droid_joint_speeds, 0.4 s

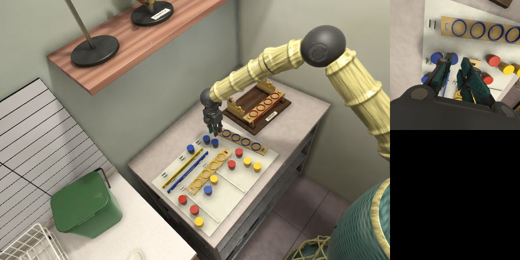R joints 134 2 16 88 -18 -49 116, 832 -106 143, 0 -1 -100, -100 8 0, 22. Torso joints 661. Base. Camera 274 438 1123, 51 -38 -77, -74 -65 -16

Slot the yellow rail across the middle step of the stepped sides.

[-0.18, -0.28, 0.16, -0.37, 0.08, -0.18, 0.14, 0.81, 0.003, 0.000, 0.000, 0.000]
